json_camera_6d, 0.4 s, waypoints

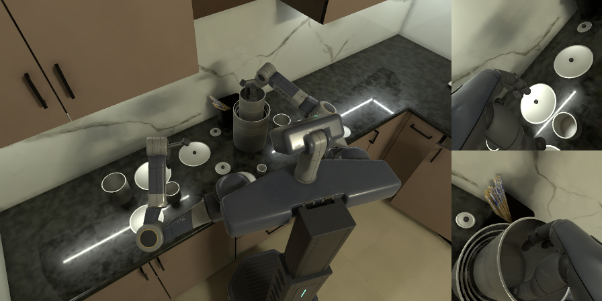R 131 -258 1524, 5 71 71, -38 -64 67, 72, tips 15 6 127, 21 78 126, 4 107 128, -14 104 122, -27 80 109. L -244 33 1259, 2 64 76, 26 74 -63, 69, tips 15 -5 124, 24 -89 125, 6 -89 125, -10 -40 66, -21 -39 60. Base. Camera 1321, -2 -64 -77
{"right": {"position": [0.131, -0.258, 1.524], "rotation": [-0.924, 0.303, -0.231, -0.377, -0.640, 0.669], "gripper": 0.072, "thumb": [0.015, 0.006, 0.127], "index": [0.021, 0.078, 0.126], "middle": [0.004, 0.107, 0.128], "ring": [-0.014, 0.104, 0.122], "little": [-0.027, 0.080, 0.109]}, "left": {"position": [-0.244, 0.033, 1.259], "rotation": [0.966, -0.209, 0.151, 0.257, 0.736, -0.627], "gripper": 0.069, "thumb": [0.015, -0.005, 0.124], "index": [0.024, -0.089, 0.125], "middle": [0.006, -0.089, 0.125], "ring": [-0.010, -0.040, 0.066], "little": [-0.021, -0.039, 0.060]}, "base": [0.000, 0.000, 0.000]}

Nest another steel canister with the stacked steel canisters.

{"right": {"position": [0.132, -0.233, 1.552], "rotation": [-0.925, 0.303, -0.231, -0.377, -0.640, 0.669], "gripper": 0.096, "thumb": [0.022, -0.031, 0.114], "index": [0.021, 0.078, 0.126], "middle": [0.004, 0.122, 0.123], "ring": [-0.018, 0.119, 0.116], "little": [-0.027, 0.081, 0.109]}, "left": {"position": [-0.244, 0.033, 1.258], "rotation": [0.966, -0.209, 0.151, 0.257, 0.736, -0.626], "gripper": 0.070, "thumb": [0.015, -0.004, 0.124], "index": [0.024, -0.089, 0.125], "middle": [0.006, -0.089, 0.125], "ring": [-0.010, -0.040, 0.066], "little": [-0.021, -0.039, 0.060]}, "base": [0.000, 0.000, 0.000]}
